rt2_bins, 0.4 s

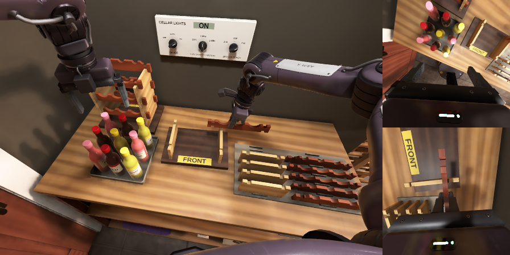R 583 -288 150, 5 17 -98, 94 -34 0, 12. L 531 143 392, 0 0 -100, 0 -100 0, 110. Base. Head -12 50. Camera 132 -18 725, 62 -13 -77, -21 -98 0

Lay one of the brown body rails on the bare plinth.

0 158 197 126 128 128 130 255 128 128 128 128 128 128 0 128 128 128 128 128
